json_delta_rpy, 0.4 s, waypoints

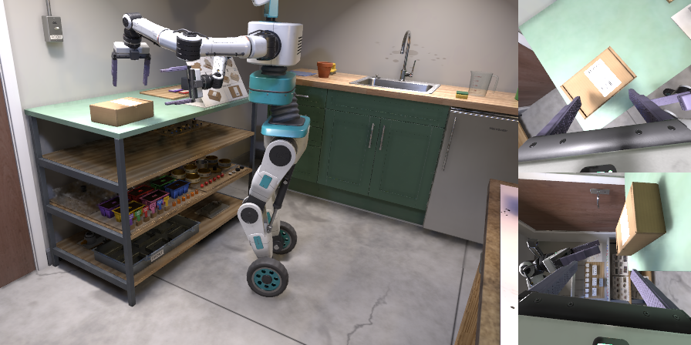R 479 192 997, 65 76 -6, -13 4 -99, 128. L 603 271 1020, 25 -24 -94, -72 -70 -1, 114. Base. Camera -240 1819 1307, 16 -92 -37, -98 -19 5

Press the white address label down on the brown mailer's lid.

{"right": {"position": {"x": 0.3, "y": -0.1, "z": -0.2}, "rotation": {"roll": 0.0, "pitch": 0.0, "yaw": -0.2}}, "left": {"position": {"x": 0.6, "y": 0.2, "z": -0.5}, "rotation": {"roll": 0.1, "pitch": 0.0, "yaw": 0.0}, "grip": 1.00}}
